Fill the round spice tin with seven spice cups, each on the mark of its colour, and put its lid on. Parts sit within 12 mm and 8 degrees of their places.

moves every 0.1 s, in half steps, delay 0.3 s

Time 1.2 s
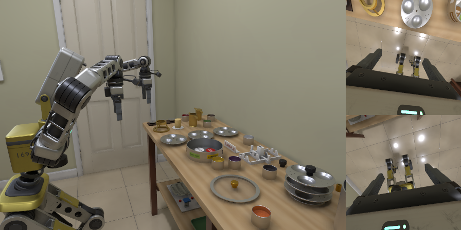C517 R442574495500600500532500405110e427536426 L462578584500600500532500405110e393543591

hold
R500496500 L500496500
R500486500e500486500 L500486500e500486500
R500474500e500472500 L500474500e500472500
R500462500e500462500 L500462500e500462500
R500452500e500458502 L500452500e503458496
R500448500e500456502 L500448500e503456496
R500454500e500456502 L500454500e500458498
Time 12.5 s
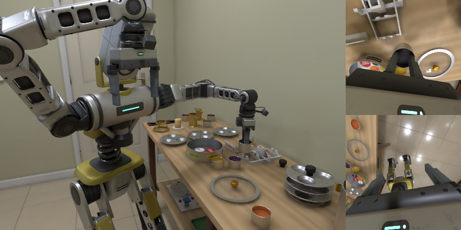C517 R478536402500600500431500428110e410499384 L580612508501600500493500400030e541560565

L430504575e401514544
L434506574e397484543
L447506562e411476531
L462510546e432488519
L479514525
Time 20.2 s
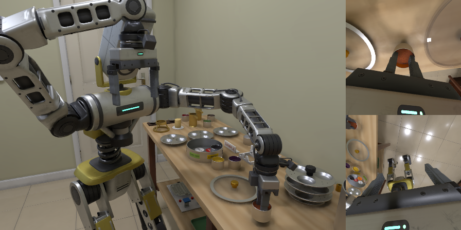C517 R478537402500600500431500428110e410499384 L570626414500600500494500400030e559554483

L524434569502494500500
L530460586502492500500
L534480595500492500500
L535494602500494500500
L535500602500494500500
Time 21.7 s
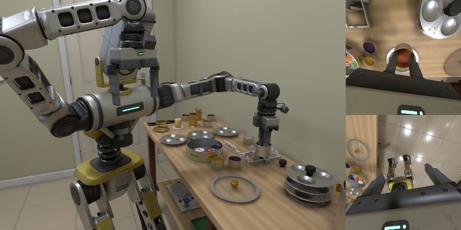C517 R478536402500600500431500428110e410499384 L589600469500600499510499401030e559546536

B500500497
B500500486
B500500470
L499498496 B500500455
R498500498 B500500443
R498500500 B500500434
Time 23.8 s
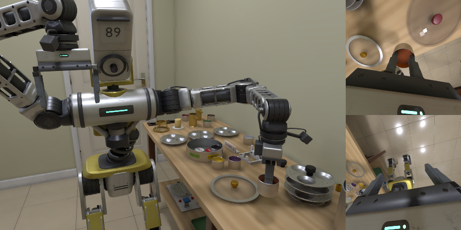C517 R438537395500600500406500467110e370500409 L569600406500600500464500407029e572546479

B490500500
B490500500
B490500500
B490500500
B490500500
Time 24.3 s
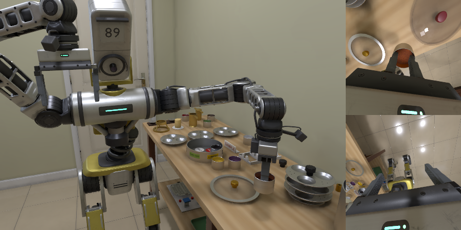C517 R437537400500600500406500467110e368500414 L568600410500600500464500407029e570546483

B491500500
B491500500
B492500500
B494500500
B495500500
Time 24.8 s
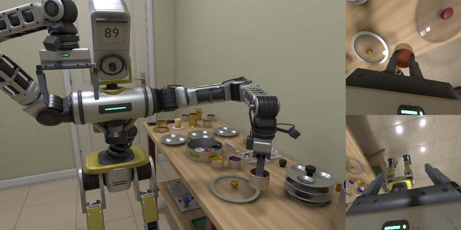C517 R435536405500600500406500467110e367500419 L566600416500600500464500407029e569546488

hold
B498500500
B497500500
B492500500
B484500500
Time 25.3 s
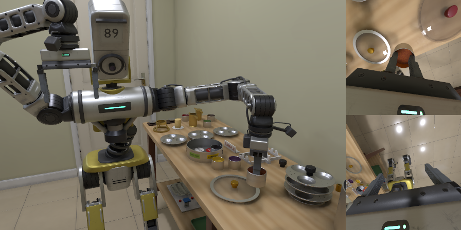C517 R434536408500600500406500467110e366500422 L565600418500600500464500407029e567546491

B474500500
B465500500
B457500501
B451500501
B445500500
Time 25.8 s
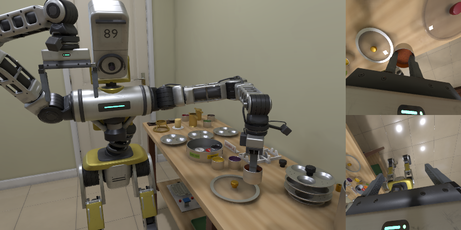C517 R432537413500600500406500467110e363500428 L563600424500600500464500407029e565546497

B439500500
B435500501
B432500501
B430500500
B429500500
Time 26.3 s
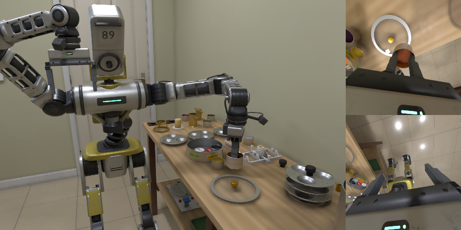C517 R423537439500600500406500467110e355500453 L554600450500600500464500407029e556546523

B429500501
B430500501
B433500500
B437500500
B442500501
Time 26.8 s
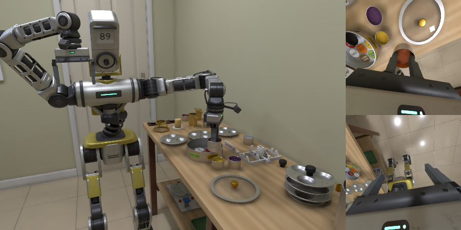C517 R411536475500600500406500467110e342500488 L542600486500600500465500406029e544546558

B447500501
B454500500
B461500500
B469500500
B477500500
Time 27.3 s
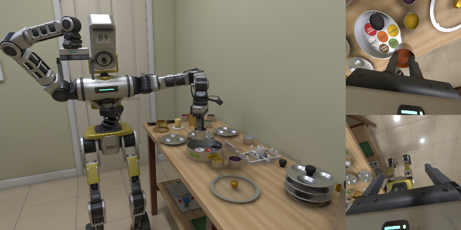C517 R400536506500600500406500466110e331500519 L531600518500600500465500406029e533546590

B486500500
hold
hold
B500500500
hold
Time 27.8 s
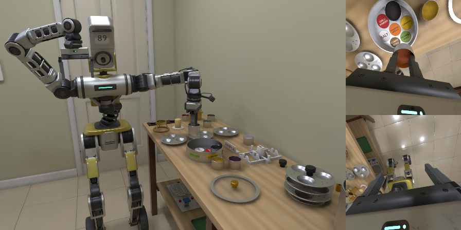C517 R395536521500600500406500466110e326500534 L526600532500600500465500406029e528546604

hold
hold
hold
L515508507
L534520516
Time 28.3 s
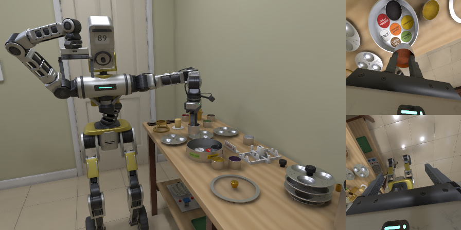C517 R395536521500600500406500466110e326500534 L526600532500600500465500406029e528546604

L554538528
L565552534
L556556526
L534552516
L515538507
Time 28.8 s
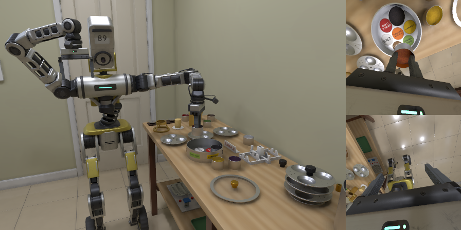C517 R395537521500600500406500466110e326500534 L532604535500600500465500406029e528548608

L506524503
L500514500
L498508500
L498504500
hold
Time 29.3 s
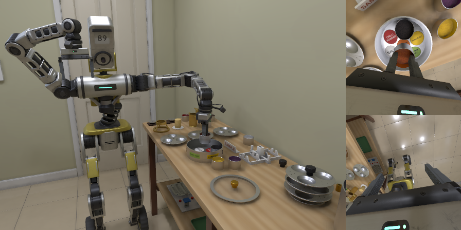C517 R395536521500600500406500466110e326500534 L541616539500600500465500406029e529552610

hold
hold
L500506498
L501512496
L498524498
L498534500
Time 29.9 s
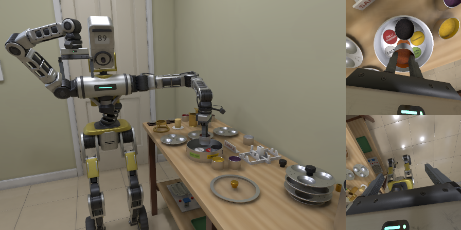C517 R395536521500600500406500466110e326500534 L540617539500600500465500406029e529552610

L500546500
L502550500
L500544500
L500532500
L500518500
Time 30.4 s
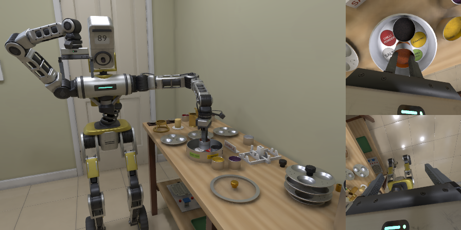C517 R395536521500600500406500466110e326500534 L540625539500600500465500406029e529554609

L500510500
L500504500
hold
hold
L500500500500500500490e498494500
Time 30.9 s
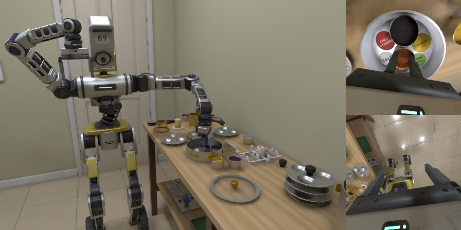C517 R395536521500600500406500466110e326500534 L540633539500600500465500406029e529556607

L500498500500500500490e500494502
L500490500500500500493e500494502
L502480502500498500500
L502460511500490500500
L506444525500482500500
L512452559500478500500
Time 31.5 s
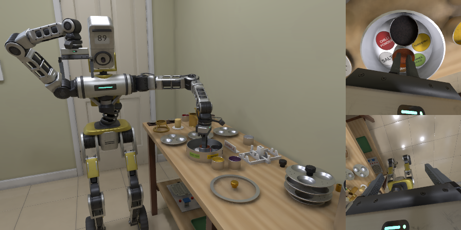C517 R395537521500600500406500466110e326499534 L540632539500600500465500406015e529555607

L519470589500476500500
L523486603500476500500
L524494606500476500500
L524500608500476502500
L524500608500478500500
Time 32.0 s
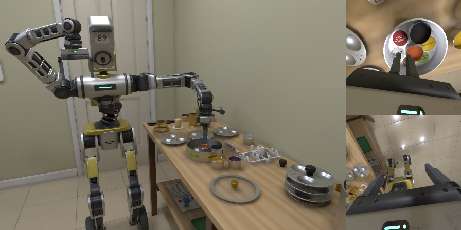C517 R395537521500600500406500466110e326499534 L543621551501600500480500402015e528555621

L522500607502478500500e463528583
L522502607502476500500e458530580
L522502607500476500500e455530571
L524500608500476500500e452524567
L524500608500478500500e454520557
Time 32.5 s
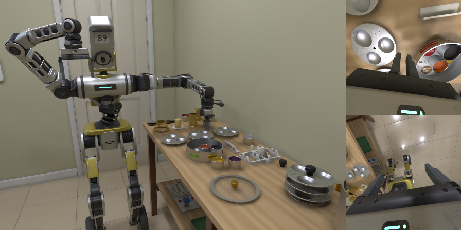C517 R395537521500600500406500466110e326500534 L549620579501600499501499400015e521561646

L524500606502478500500e455514551
L524502608502476500500e456510545
L524500608500476500500e456506541
L524500608500476500500e459504536
L524500608502476500500e465504528
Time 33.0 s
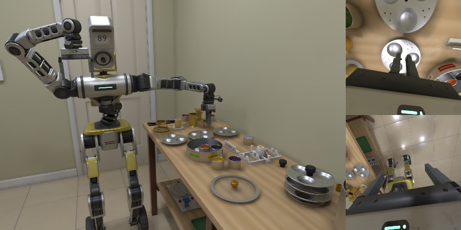C517 R395537521500600500406500466110e326500534 L554620605500600499521499402015e508567664

L524502608502476500500e470502523
L524502606500478500500e475502518
L522500605500478500500e481500513
L524500606500476500500e488498508
L524500608502476500500e493492505
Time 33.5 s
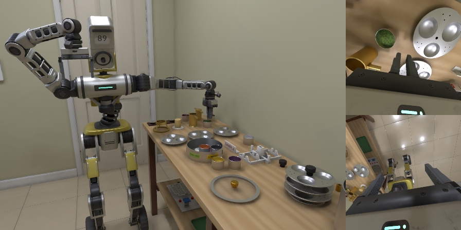C517 R395537521500600500406500466110e326500534 L561621637500600500544500410015e498569672

L524500608502476498500e502492500
L524504606502478498500e507492495
L523508599500478500500e519492487
L518512580500476500500e523498484
L514518559502478498500
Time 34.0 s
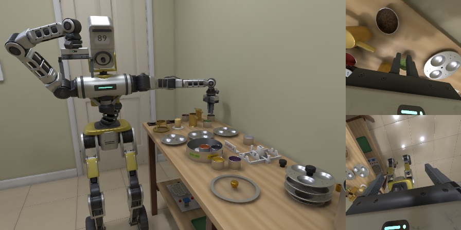C517 R395536521500600500406500466110e326499534 L567621666500600499562500422015e495568674

L509520532502486498500
L505518509
hold
L500504498
hold
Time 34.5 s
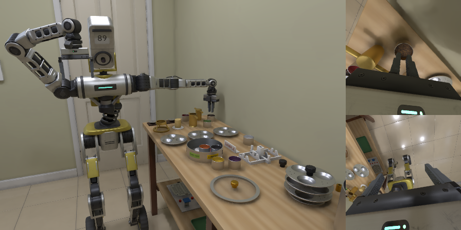C517 R395536521500600500406500466110e326500534 L571624685500600500575499434015e500567671

hold
L500522498
L500544498
L500540498
L500522498500500500519
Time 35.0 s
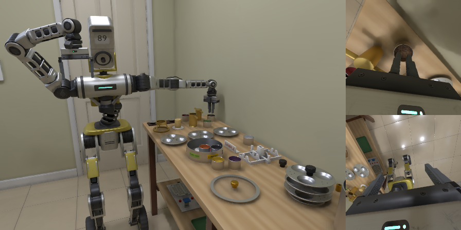C517 R395536521500600500406500466110e326500534 L571626685501600500576499435015e500568671

L500510500
L500506500
hold
hold
L500504500
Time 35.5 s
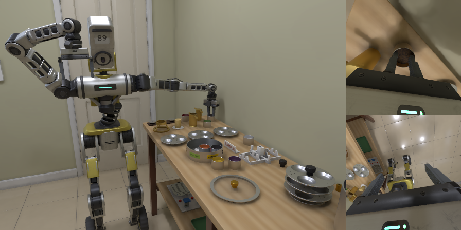C517 R395536521500600500406500466110e326499534 L571633685501600500576499435030e501571669

L500500500
L500484500
L500462498
L496432489500504500500e492476513
L491414472500508500500e485474518
L481424446500510500500
L473444420500510500500
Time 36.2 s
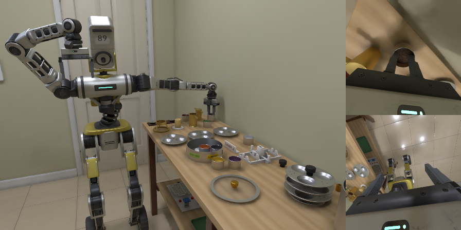C517 R395536521500600500406500466110e326500534 L571629684501600500576499435030e500569670

L468470403500510502500
L465488396500510502500
L464498392500510500500e491514505
L466500395500508500500e500516498
L466500393498508502500e505512495
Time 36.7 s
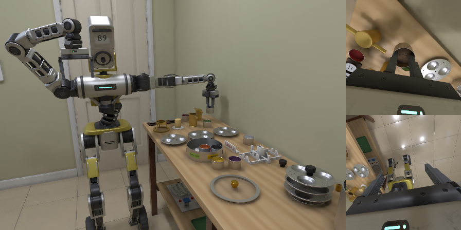C517 R395536521500600500406500466110e326499534 L566613668501600500570499429030e494564675

L466500393498510502500e514504490
L466500393498510500500e521504485
L466500393500510500500e525504482
L466500395500510502500
L466500395498510502500
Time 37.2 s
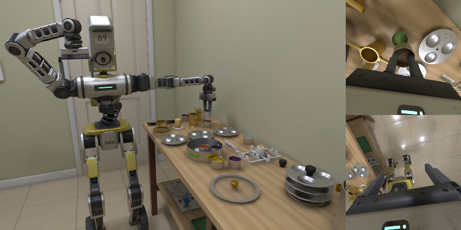C517 R395536521500600500406500466110e326499534 L557612640500600500564500423030e494567675

L466500395498508500500
L465500396500508500500e546496459
L465500396500510500500e549496452
L466498395500510500500e553490442
L466498395498510502500
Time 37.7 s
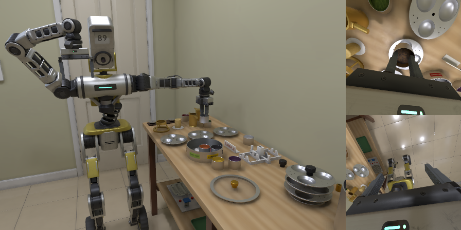C517 R395536521500600500406500466110e326499534 L549612614501600500558499418030e503566668

L466500395498510502500
L467500397500510500500
L466500395500508500500
L466498395498508500500
L465500396498510500500
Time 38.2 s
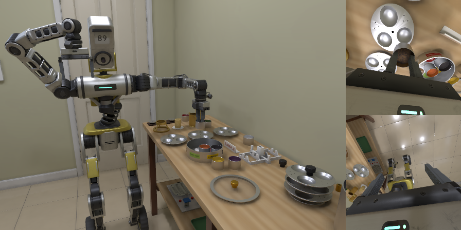C517 R395536521500600500406500466110e326500534 L539612584500600500549500413030e517562653

L467500397500510500500
L469502401500510500500
L474506416498510500500
L480510438498510500500e502484440
L489514468500508500500e502492468
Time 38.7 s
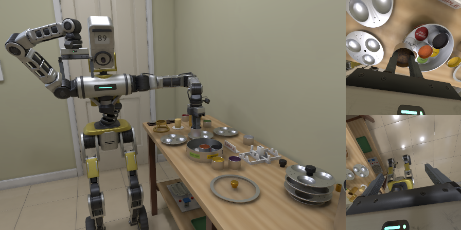C517 R395536521500600500406500466110e326500534 L530612556500600500542500409030e527556628

L498512489500508500500e500496490
L500514500e500502498
L500508500
L500506500
hold
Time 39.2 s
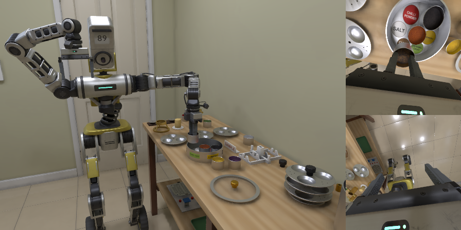C517 R395537520500600500406500466110e326500534 L526615542500600500534500406030e529553614

L500500502
hold
hold
L502506500
L502514502
